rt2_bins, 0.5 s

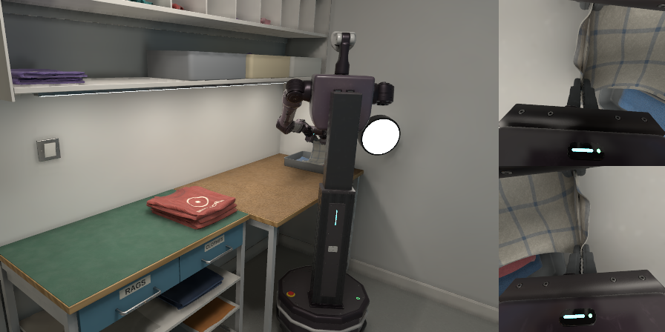R 692 -86 983, 72 -48 -50, 42 -27 87, 3. L 756 8 983, 72 -48 -50, -42 27 -87, 4. Base. Camera -1872 362 1517, 96 4 -28, 5 -100 3

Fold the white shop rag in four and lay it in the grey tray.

0 128 128 126 128 128 128 252 128 128 126 128 128 128 247 128 128 128
